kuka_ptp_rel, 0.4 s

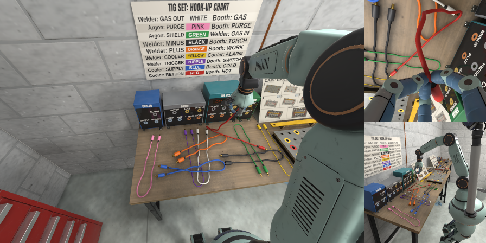R joints 13 14 96 -5 54 7, 492 -133 244, 13 -13 -98, 95 -27 16, 1, tips 0 -2 146, 12 10 145, -7 3 143. Torso joints 283. Base. Head -8 46. Camera 52 199 685, 69 -10 -72, -14 -99 0

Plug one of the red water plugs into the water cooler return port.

PTP_REL {A1 -9.78, A2 -2.63, A3 1.39, A4 0.66, A5 -0.14, A6 -13.25}
GRIP(24.8)
